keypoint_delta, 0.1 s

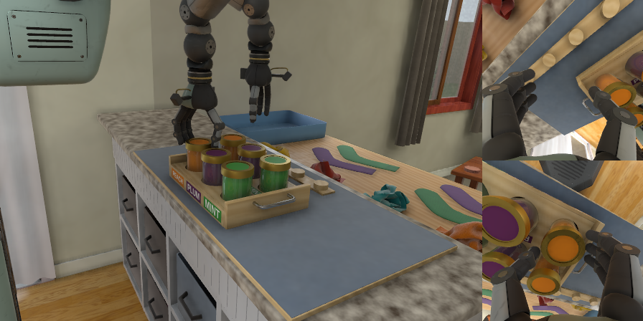R -96 273 915, 0 100 0, -87 0 50, 74, tips 0 -46 145, 23 44 146, 0 45 147, -23 44 146. L 56 235 1091, 0 100 -1, -22 -1 -98, 86, tips 0 53 145, 23 -51 146, 0 -51 147, -23 -51 146. Camera 399, 1 34 94, 100 -4 0

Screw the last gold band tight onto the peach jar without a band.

R500502499482500511517500491t500510500i500489500m500489500r500489500 L500500500499500496501500504t500501500i500500500m500500500r500500500
